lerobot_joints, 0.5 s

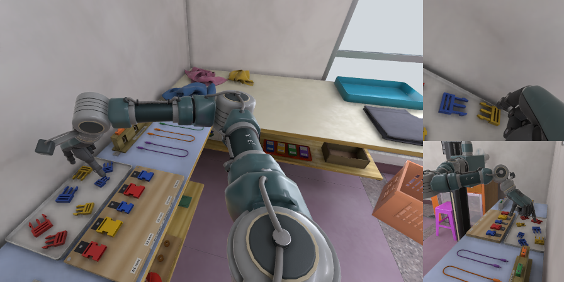R joints 82 63 -77 106 66 -65 42, 587 -224 100, 1 6 -100, 100 10 1, 72, tips 15 -12 123, 15 105 124, 6 44 74, -10 40 66, -22 39 60. Torso joints 578. Camera 93 -79 509, 36 -67 -65, -88 -47 0
{"j1.pos": 82.0, "j2.pos": 62.6, "j3.pos": -77.2, "j4.pos": 105.9, "j5.pos": 66.1, "j6.pos": -65.1, "j7.pos": 41.8, "grip.pos": 75, "thumb_x.pos": 15.1, "thumb_y.pos": -12.3, "thumb_z.pos": 123.0, "index_x.pos": 15.4, "index_y.pos": 105.3, "index_z.pos": 123.8, "middle_x.pos": 5.9, "middle_y.pos": 43.6, "middle_z.pos": 74.1, "ring_x.pos": -10.1, "ring_y.pos": 39.8, "ring_z.pos": 66.4, "little_x.pos": -21.5, "little_y.pos": 39.1, "little_z.pos": 59.9, "t1.pos": 578.5}

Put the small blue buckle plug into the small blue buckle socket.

{"j1.pos": 86.7, "j2.pos": 62.4, "j3.pos": -83.6, "j4.pos": 105.2, "j5.pos": 64.1, "j6.pos": -64.1, "j7.pos": 43.2, "grip.pos": 74, "thumb_x.pos": 14.9, "thumb_y.pos": -12.0, "thumb_z.pos": 123.1, "index_x.pos": 15.8, "index_y.pos": 105.6, "index_z.pos": 124.2, "middle_x.pos": 5.9, "middle_y.pos": 43.6, "middle_z.pos": 74.0, "ring_x.pos": -10.4, "ring_y.pos": 40.2, "ring_z.pos": 67.2, "little_x.pos": -21.3, "little_y.pos": 39.2, "little_z.pos": 59.9, "t1.pos": 581.0}
